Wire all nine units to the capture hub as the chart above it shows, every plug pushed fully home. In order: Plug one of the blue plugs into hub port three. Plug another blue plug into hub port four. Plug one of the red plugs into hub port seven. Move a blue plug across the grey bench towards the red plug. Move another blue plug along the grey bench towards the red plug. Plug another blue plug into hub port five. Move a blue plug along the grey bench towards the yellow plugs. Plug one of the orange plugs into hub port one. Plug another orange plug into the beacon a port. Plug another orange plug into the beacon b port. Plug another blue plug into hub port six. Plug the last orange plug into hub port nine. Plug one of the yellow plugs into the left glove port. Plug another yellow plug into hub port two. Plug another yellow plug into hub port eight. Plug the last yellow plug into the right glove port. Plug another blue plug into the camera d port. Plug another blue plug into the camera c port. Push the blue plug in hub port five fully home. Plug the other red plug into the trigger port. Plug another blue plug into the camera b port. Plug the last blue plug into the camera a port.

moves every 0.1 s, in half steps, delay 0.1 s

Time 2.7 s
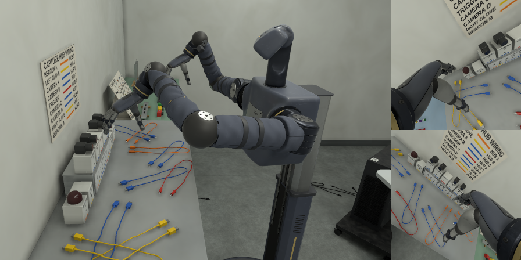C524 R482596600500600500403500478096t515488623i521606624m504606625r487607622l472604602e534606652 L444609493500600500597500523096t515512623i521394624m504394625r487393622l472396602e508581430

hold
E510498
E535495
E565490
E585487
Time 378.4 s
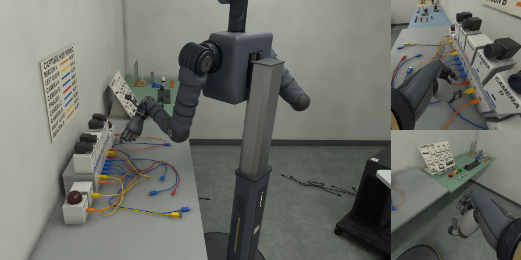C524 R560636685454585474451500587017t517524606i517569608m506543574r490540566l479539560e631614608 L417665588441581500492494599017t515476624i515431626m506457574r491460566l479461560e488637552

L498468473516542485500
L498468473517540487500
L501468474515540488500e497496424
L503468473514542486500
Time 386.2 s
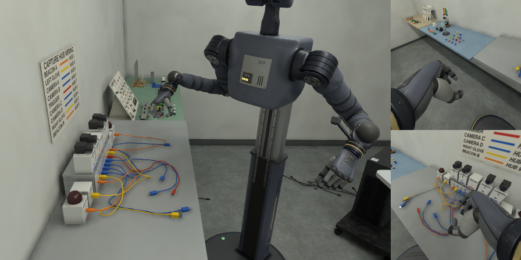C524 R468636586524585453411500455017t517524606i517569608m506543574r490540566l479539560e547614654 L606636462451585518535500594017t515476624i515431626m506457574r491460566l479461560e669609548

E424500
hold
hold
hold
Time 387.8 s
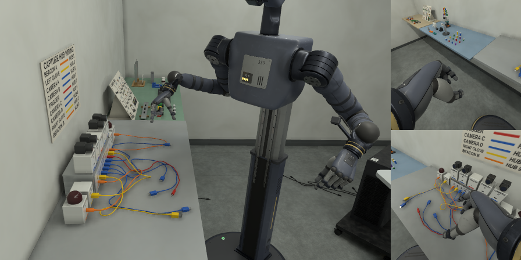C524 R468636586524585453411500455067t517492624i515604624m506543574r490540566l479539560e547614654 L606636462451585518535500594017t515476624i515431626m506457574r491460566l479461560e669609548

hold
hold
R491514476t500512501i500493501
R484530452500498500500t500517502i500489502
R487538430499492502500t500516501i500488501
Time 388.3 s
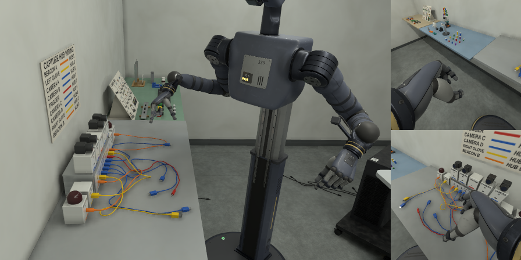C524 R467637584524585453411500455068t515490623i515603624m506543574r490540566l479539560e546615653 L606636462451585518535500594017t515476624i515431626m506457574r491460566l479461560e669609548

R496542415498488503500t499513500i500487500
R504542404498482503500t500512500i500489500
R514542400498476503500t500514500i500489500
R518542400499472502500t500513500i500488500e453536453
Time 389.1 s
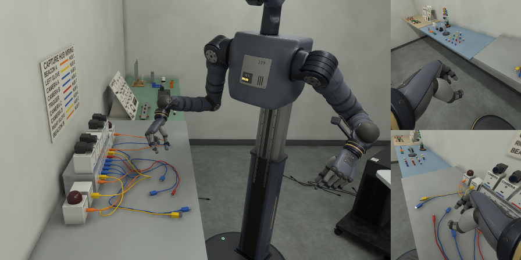C524 R471656543537585462431497428020t515523625i515573626m506543574r490541566l479539560e525630634 L606636462451585518535500594017t515476624i515431626m506457574r491460566l479461560e669609548

R514548400503458495500t501507498i501492498l500500499e422520419
R509548399503458495500t501519494i502480494m500500497r500500498l500500498e426514404
R507548396502460492500t500504499i500495499m500499500r501500500l500500501e431506396
R504546396500464493500t499493502i499508502m500500501r500500501l500500501e439500389
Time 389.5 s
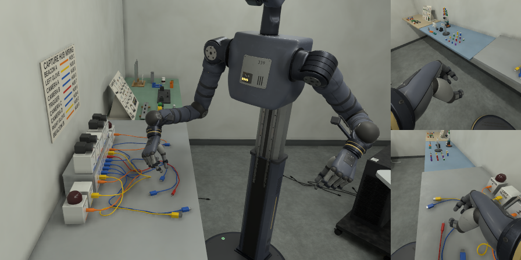C524 R475667521549584478457501410005t516532622i516561623m506544573r490541565l479539559e508634617 L606636462451586518535500594017t515476624i515431626m506457574r491460566l479461560e669610548

R504544396495468493500i498514504
R507540403493476492500
R512536410493482492500e470480407
R517532429496490495500e472478436
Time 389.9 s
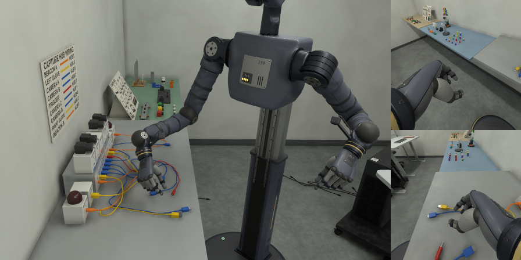C524 R476677499559580490481502402015t515526624i515568625m506544574r490541566l478539560e497633592 L606636462451585518535500594017t515476624i515431626m506457574r491460566l479461560e669610548

R517528450e479482465
R512518475e490492485
hold
R500500500
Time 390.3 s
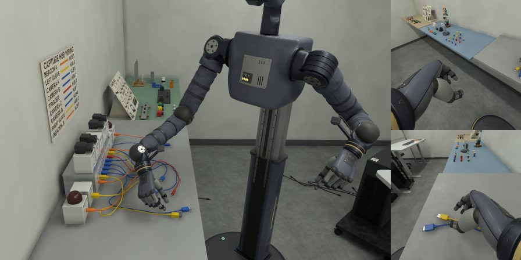C524 R480683487561579492486501401016t515525624i515568625m506544574r490541566l478539560e492629581 L606636462451585518535500594017t515476624i515431626m506457574r491460566l479461560e669609548

hold
hold
hold
R510502499500498500500t500509500i500492500
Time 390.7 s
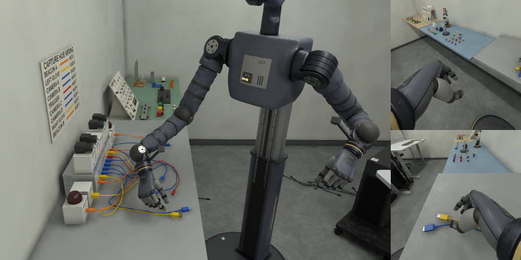C524 R480683487561579491485500401016t515525624i515568625m506544574r490541566l478539560e492629582 L606636462451585518535500594017t515476624i515431626m506457574r491460566l479461560e669609548

R520506498498494499500t500505499i500496499
R527510497498494499500t502518495i503483495m500500498r500500498l501500498
R527512497500494500500t500504500i501496500m500499500r500499500l501500500
R524514498t500500501i500500501
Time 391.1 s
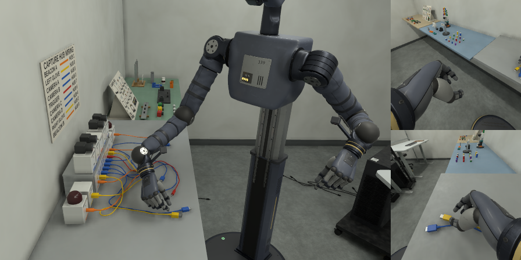C524 R484684487561579492488500401004t515533623i516561624m506544574r490541566l478539559e493630581 L606636462451585518535500594017t515476624i515431626m506457574r491460566l479461560e669609548

R520514498500496500500t499496503i499504503m500500501r500500501l500500501
R513516498t500500501i500499501
R507514500t501516494i502484494m500500498r500501498l500500499
Rt500502500i500497500m499500500r501500500l501500500
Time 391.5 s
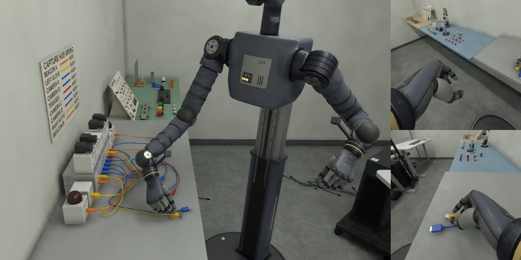C524 R488687486561579494491500400002t515534625i516559626m506543574r490540566l479539560e495630580 L606636462451585518535500594017t515476624i515431626m506457574r491460566l479461560e669609548

R502502501t501512496i502490496m500500499r500500499l500500499
Rt502520491i503482491m500500497r500500497l500500497
Rt499497501i499504501m500500501r500500501l500500501
Rt500495502
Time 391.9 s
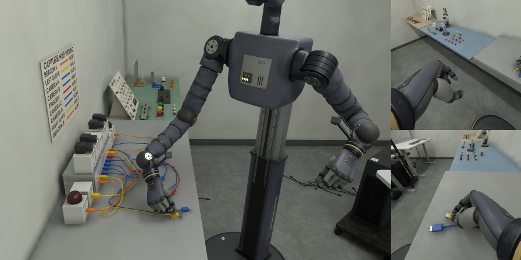C524 R489688486561579494491500400000t515542623i518552624m506544573r490540564l479539558e495630580 L606636462451585518535500594017t515476624i515431626m506457574r491460566l479461560e669609548

Ri498505502r500500502l500500502
Rt500492501i498507501
Rt500490500i499509500
hold
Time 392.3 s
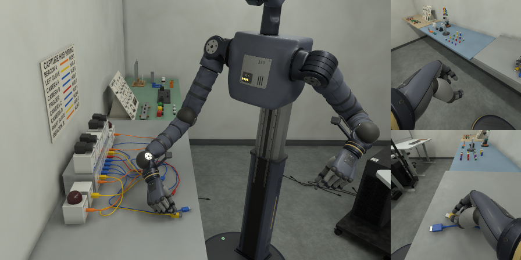C524 R489688486561579494491500400000t515537624i516558626m506543574r490540566l478539560e495630580 L606636462451585518535500594017t515476624i515431626m506457574r491460566l479461560e669609548

hold
hold
hold
hold
hold
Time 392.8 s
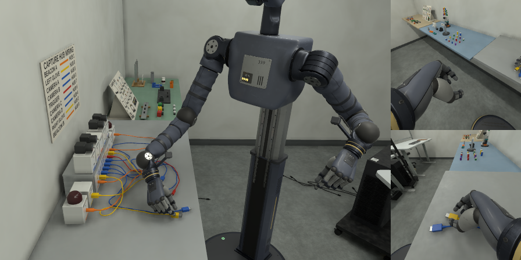C524 R489688486561579494491500400011t515528624i515565625m506544575r490540566l478539560e495630580 L606636462451585518535500594017t515476624i515431626m506457574r491460566l479461560e669609548

R500502500
R500510500
R500516500
R500516500
R500512500
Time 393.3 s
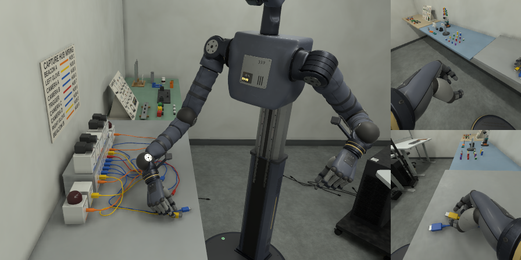C524 R488690486561579494491500400011t515528624i515565625m506544575r490540566l478539560e496630579 L606636462451585518535500594017t515476624i515431626m506457574r491460566l479461560e669609548

R500508500
R500506500
hold
R500502500
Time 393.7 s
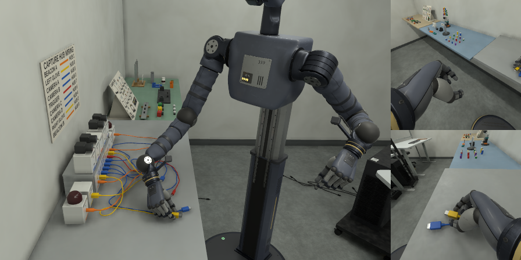C524 R489692486561579494491500400011t515528624i515565625m506544575r490540566l478539560e496630578 L606636462451585518535500594017t515476624i515431626m506457574r491460566l479461560e669609548

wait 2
R500502500t499505500i500496500
hold
Ri500496500
Rt499505500i500495500
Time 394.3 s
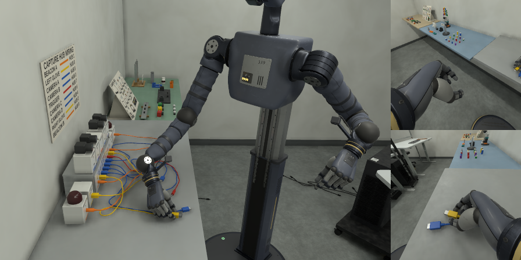C524 R488692486561579494491500400007t516531624i516562625m506543575r490540566l478539560e496630578 L606636462451585518535500594017t515476624i515431626m506457574r491460566l479461560e669609548

Ri500499500
Rt499508498i501492498m500500499
R500504500t501523490i504478490m500500497r500500498l501500498
Rt503537481i507465480r500500497
Rt504539478i508462477m500500497l501501497
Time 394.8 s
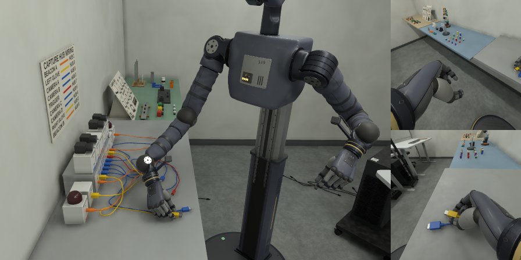C524 R488693486561579494491500400004t517533624i516560625m506544574r490540565l478539559e496630577 L606636462451585518535500594017t515476624i515431626m506457574r491460566l479461560e669609548

Rt504539479m500500497r500500497
Rm500500497r500500497l501500498
Rm500500497l500500498
Rm500500497r500500497l500500498
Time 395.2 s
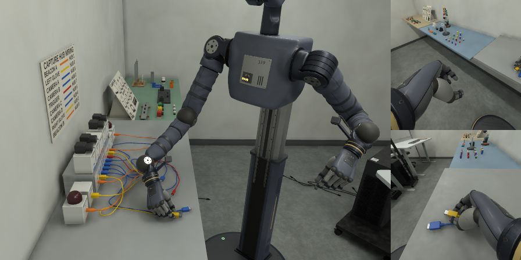C524 R488693486561579494491500400002t517534624i516559625m506544570r490540562l479540556e496630577 L606636462451585518535500594017t515476624i515431626m506457574r491460566l479461560e669609548

hold
Rm500500497r500501497l500501498
hold
Rm500500497l500501498
Rr499501498l500501498
Rm499496499r500497501l502497502
hold
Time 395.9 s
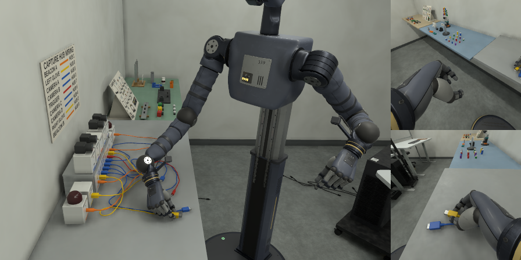C524 R488693486561579494491500400002t517534624i516559625m506544564r490541557l478541552e496630577 L606636462451585518535500594017t515476624i515431626m506457574r491460566l479461560e669609548

hold
hold
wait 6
R500498500t502525490i504476489l499500500
R500492500
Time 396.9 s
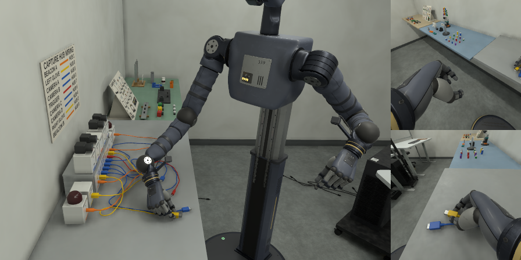C524 R488693486561579494491500400000t517534624i516559625m505540564r491538559l480538554e496630577 L606636462451585518535500594017t515476624i515431626m506457574r491460566l479461560e669609548

R500486500
R501478503
R495466513
R490456526501504498500t501516494i501485494
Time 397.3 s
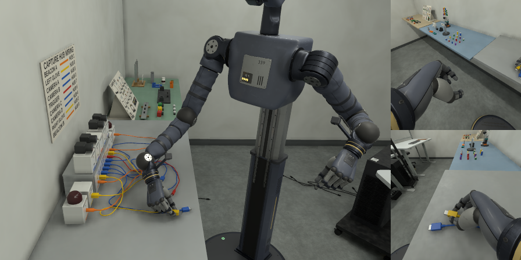C524 R488689487561579494491500400001t517534624i517560625m505540564r491538559l479538554e496630579 L606636462451585518535500594017t515476624i515431626m506457574r491460566l479461560e669609548

R479452545508516493500
R473452563516528488500
R468456572516538488500
R465460577518542489500
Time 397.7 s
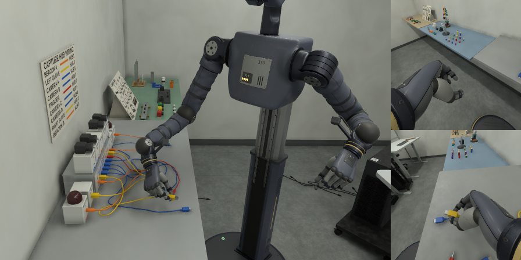C524 R483678498564576490476508403001t517534624i516560625m505540564r491538559l479538554e495632593 L606636462451585518535500594017t515476624i515431626m506457574r491460566l479461560e669609548

R466464580518542492500
R466470580516542496500
R465476581517544498500
R463478580516544500500
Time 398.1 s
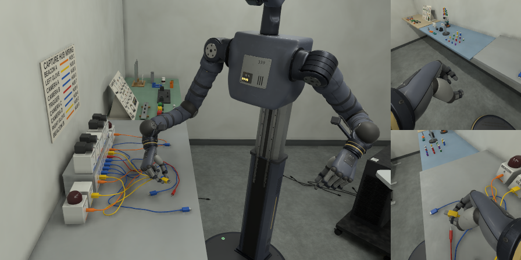C524 R475671515562576479446521419001t517534624i516560625m505540564r491538559l479538554e497632612 L606636462451585518535500594017t515476624i515431626m506457574r491460566l479461560e669609548

R463480580516542500500
R463484580518542501500e534492554
R464488579517544503500e539494545
R465490577515544502500
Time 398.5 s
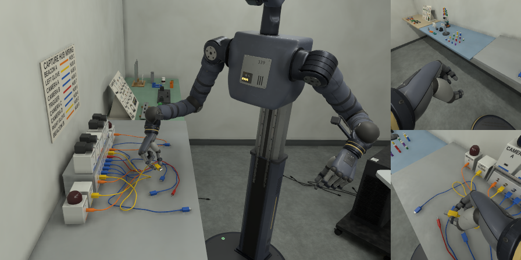C524 R466666533552580469422529445001t517534624i516560625m505540564r491538559l479538554e503630627 L606636462451585518535500594017t515476624i515431626m506457574r491460566l479461560e669609548

R465492577515544502500
R465496577514544503500
R466498575512544502500
R467500573511546501500
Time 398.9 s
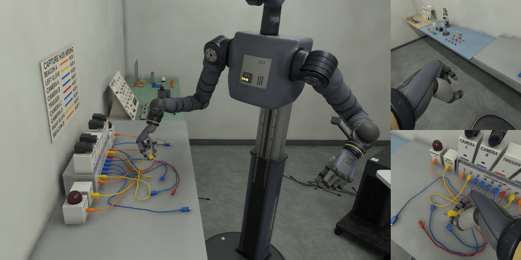C524 R458665550538584462408531477001t517534624i516560625m505540564r491538559l479538554e512628636 L606636462451585518535500594017t515476624i515431626m506457574r491460566l479461560e669609548

R466502572511546501500
R466504571511546501500
R467508569508546502500
R468508567507546504500
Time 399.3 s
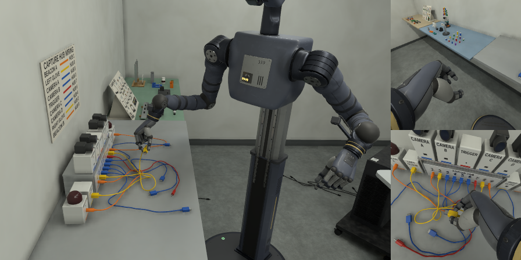C524 R449665566522588457406530513001t517534624i516560625m505540564r491538559l479538554e520628638 L606636462451585518535500594017t515476624i515431626m506457574r491460566l479461560e669609548

R469510565506546506500
R469510563506546506500
R470512561503546506500
R468512560502546508500
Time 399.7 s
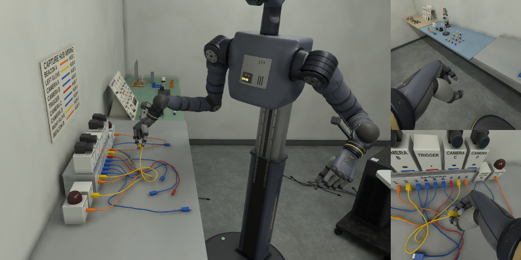C524 R441667581503590456415526547001t517534624i516560625m505540564r491538559l479538554e528630635 L606636462451585518535500594017t515476624i515431626m506457574r491460566l479461560e669609548

R469514558503546511500e515508481
R470514557505546512500e504502498
R471516555504544514500e501502498
R469516554503544515500e497502498
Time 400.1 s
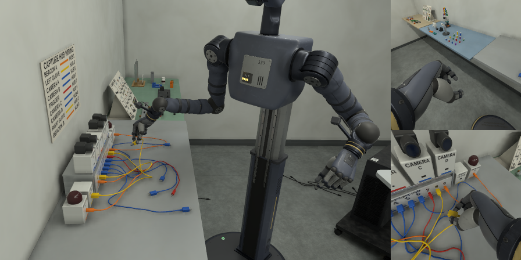C524 R434670594480590461435518574001t517534624i516560625m505540564r491538559l479538554e531631632 L606636462451585518535500594017t515476624i515431626m506457574r491460566l479461560e669609548

R470518552504544516500e492504493
R469518549504544516500e487504490
R468520548505542519500e488508477
R466522547507542520500e483510477
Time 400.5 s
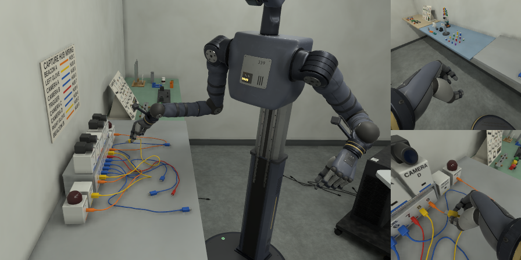C524 R426674606458587473462510592001t517534624i516560625m505540564r491538559l479538554e530632631 L606636462451585518535500594017t515476624i515431626m506457574r491460566l479461560e669610548

R466524547509542521500e472508480
R461524549509538521500e468510475
R455530550505522515500e468508472
R450532547501508505500e463502484
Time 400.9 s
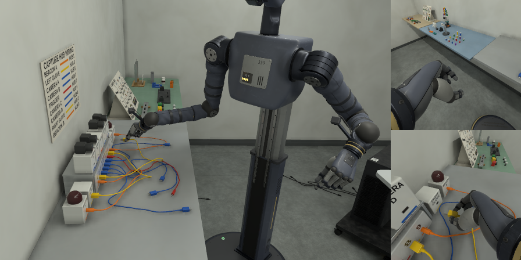C524 R417679617440579493489501599001t517534624i516560625m505540564r491538559l479538554e524634625 L606636462451585518535500594017t515476624i515431626m506457574r491460566l479461560e669609548

R453528538
R461524524
R480512511
R495502501
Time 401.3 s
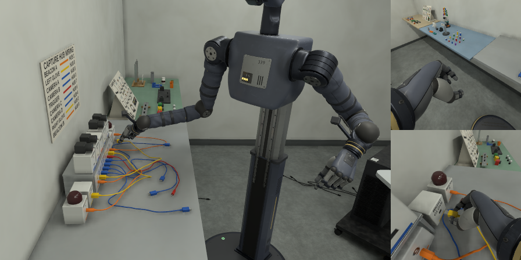C524 R407685625439579494490500600001t517534624i516560625m505540564r491538559l479538554e516634623 L606636462451585518535500594017t515476624i515431626m506457574r491460566l479461560e669609548

hold
hold
hold
hold
hold
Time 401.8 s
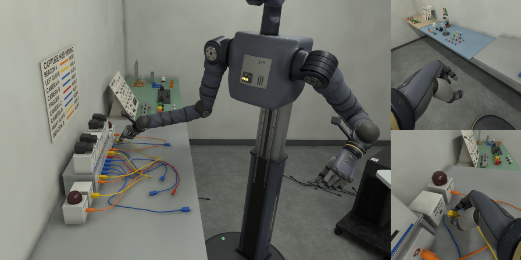C524 R407685624439579494490500600001t517534624i516560625m505540564r491538559l479538554e515634623 L606636462451585518535500594017t515476624i515431626m506457574r491460566l479461560e669609548

hold
hold
hold
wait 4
R491502500501500498500
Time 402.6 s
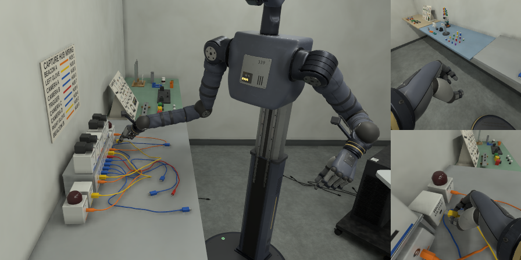C524 R407685624439579494490500600001t517534624i516560625m505540564r491538559l479538554e515634623 L606636462451585518535500594017t515476624i515431626m506457574r491460566l479461560e669609548

R485504498
R485502498
R489502499
R492500498
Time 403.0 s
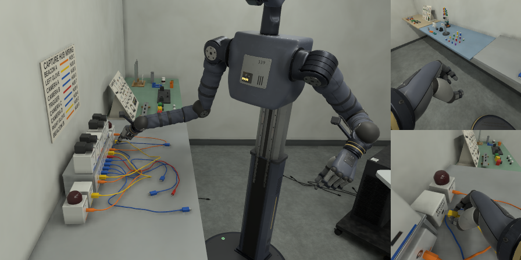C524 R404686624439579494490500600001t517534624i516560625m505540564r491538559l479538554e513634622 L606636462451585518535500594017t515476624i515431626m506457574r491460566l479461560e669609548

R494500499
R492498498501504498500
R490498494500506500500
R491500495500504500500
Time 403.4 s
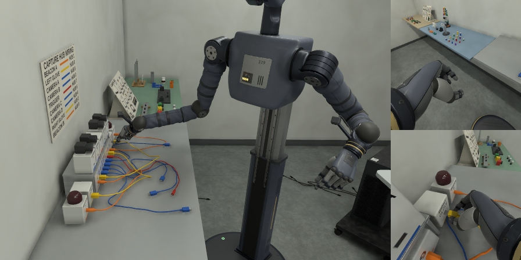C524 R403686624440580495491500600001t516534624i516560625m505540564r491538559l479538554e511634621 L606636462451585518535500594017t515476624i515431626m506457574r491460566l479461560e669609548

hold
hold
R496502500
R493502500500498500500
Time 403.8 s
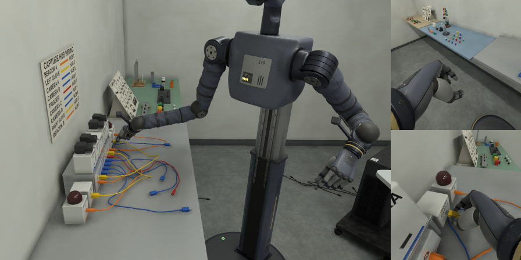C524 R403686623440580496493500600001t516534623i516561625m505540564r491538559l479538554e510634619 L606636462451585518535500594017t515476624i515431626m506457574r491460566l479461560e669609548

R491500500500500500500
R490500497
R490502497500502500500
hold
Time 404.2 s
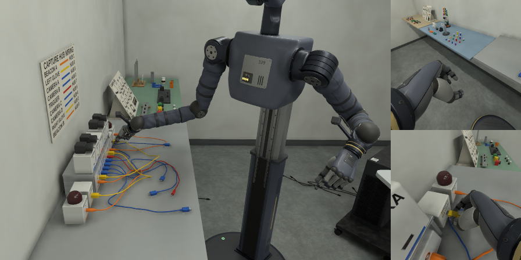C524 R402686623440580497494499600001t516534623i516561625m505540564r491538559l479538554e509634619 L606636462451585518535500594017t515476624i515431626m506457574r491460566l479461560e669609548

hold
hold
R496500500497498501500t501512497i502487496m501504509r499502506l500502505
R497500501497496501500t503527489i505473488m501504506r499503504l500502503
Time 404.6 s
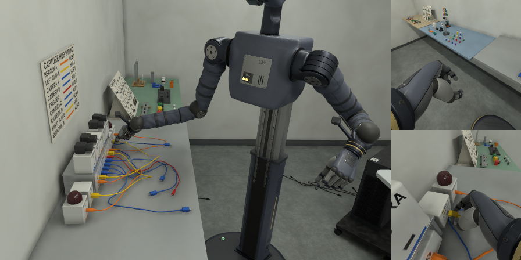C524 R402686623440580497494499600001t515534623i516561625m505540564r491538559l479538554e509634619 L606636462451585518535500594017t515476624i515431626m506457574r491460566l479461560e669609548

Rt505539479i508462478m501504502r500502501l501502500
Rm500500497r500500497
Rm500500497r500500497
Ri508461477m500500497r500500497l500500498
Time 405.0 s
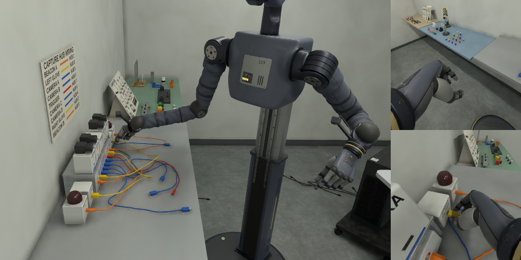C524 R402686623440580495493500600002t515536623i516561625m507544568r490540561l479540556e509634619 L606636462451585518535500594017t515476624i515431626m506457574r491460566l479461560e669609548

Rm500500497r500501497l500500498
hold
Rm500501498r500501498l500501498
hold
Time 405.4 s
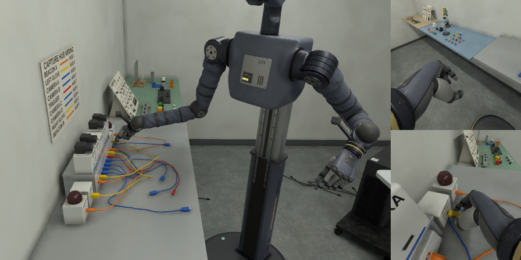C524 R402686623440580495493500600001t515536623i516561625m507544564r490541558l479540553e509634619 L606636462451585518535500594017t515476624i515431626m506457574r491460566l479461560e669609548

hold
Rm499496500r500497502l502497502
hold
hold
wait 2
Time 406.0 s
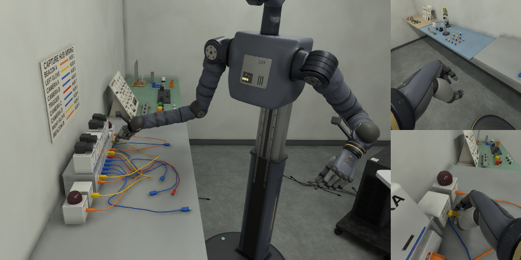C524 R402686623440580495493500600000t515536623i516561625m506541564r491538559l480538554e509634619 L606636462451585518535500594017t515476624i515431626m506457574r491460566l479461560e669609548

hold
hold
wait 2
R493502496500502500500
R490502494500506500500
